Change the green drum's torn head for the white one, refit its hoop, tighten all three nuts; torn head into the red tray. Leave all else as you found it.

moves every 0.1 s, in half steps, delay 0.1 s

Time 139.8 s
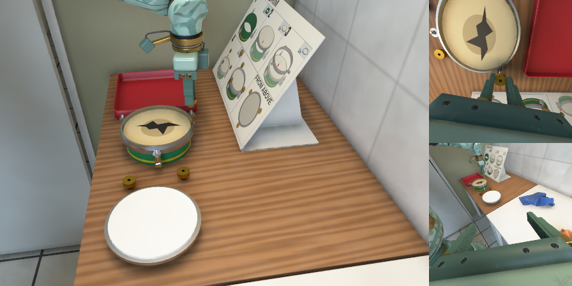C538 R449559243536546581593489465110e369560169 L487603422500600500504500600024e419525410

hold
L499498498
hold
L502498499500504500500
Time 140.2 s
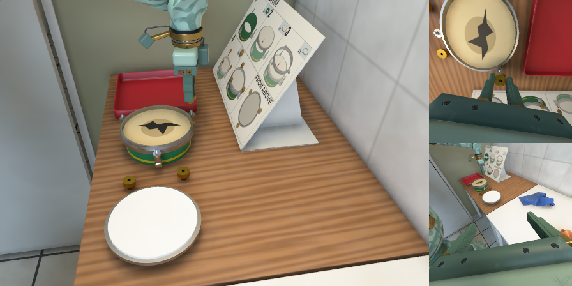C538 R449559243536546581593489465110e369560169 L487602422500600500504500600024e419525410

L505500491500526500500
L508500478500554500500
L512500467501576502500
L514502463501590502500
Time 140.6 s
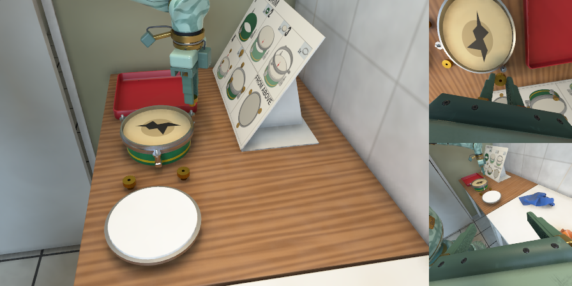C538 R449559243536546581593489465110e369560169 L489603418500600500540500592024e420525409

L514502460501596502500
L514502460500596500500
L515502462500598500500
L515500462501600502500
